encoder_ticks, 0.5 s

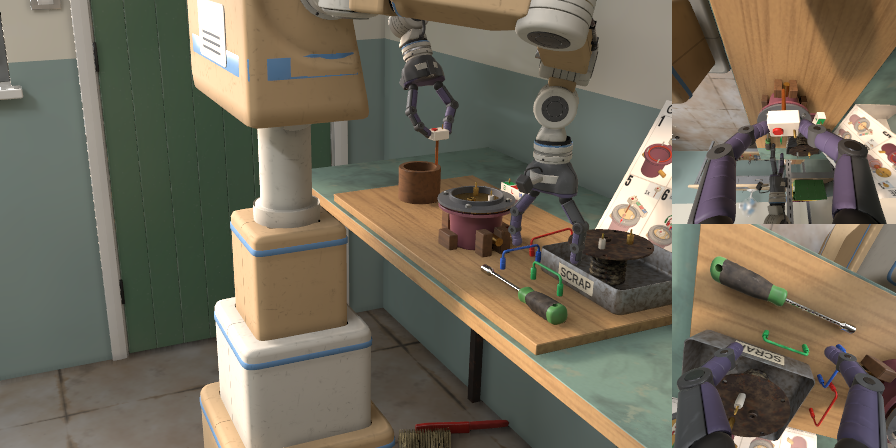R joints 85 53 -114 106 -64 -10 31, 332 -362 97, 0 0 -100, -34 94 0, 97, tips 0 -57 146, 0 56 147. L joints 84 24 -92 113 -60 -9 1, 333 24 213, 4 -48 -88, 100 10 0, 31, tips 0 24 146, 0 -23 146. Torso joints 629. Base. Camera -442 -1405 591, 34 88 -34, 93 -37 -1
3018,2651,756,3248,1319,1930,2400,97,0,-57,146,0,56,147,3000,2316,1007,3337,1371,1948,2061,31,0,24,146,0,-23,146,629,0,0,2048

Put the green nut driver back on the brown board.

2991,2618,793,3204,1300,1931,2631,97,0,-57,146,0,57,147,2998,2074,1003,3109,1376,1969,2030,16,0,12,142,0,-7,141,629,0,0,2048
